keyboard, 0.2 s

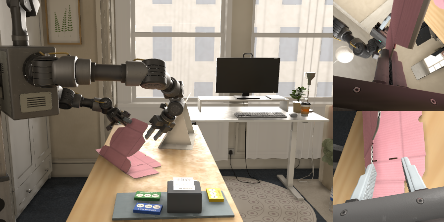R -69 456 1583, -55 78 30, 74 28 61, 44. L -186 429 1765, 53 -1 -85, 64 66 39, 2. Base. Camera 603, 0 20 98, 100 0 0

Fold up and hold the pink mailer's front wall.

R> r43 s8 k7 e4 j4 L> d17 f20 w10 k3 j6 x2
